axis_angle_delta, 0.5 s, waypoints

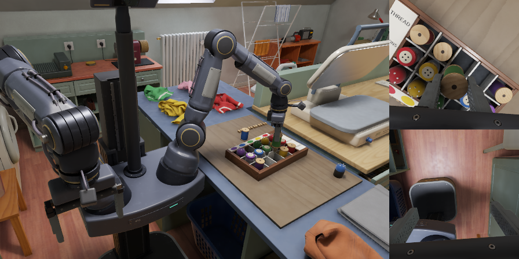R 370 -247 1136, 0 0 -100, 0 -100 0, 110. L 172 574 998, 11 8 -99, 58 -82 0, 37. Base. Camera 813 -304 1598, -71 49 -50, 55 84 4

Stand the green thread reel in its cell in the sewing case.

right position: 0.0 0.1 0.0; rotation: 0.48 0.86 -0.19 0.1
left position: 2.1 -1.1 -1.8; rotation: -0.01 0.14 -0.99 1.5; gripper: 3.0
base: 0.0 0.0 0.0
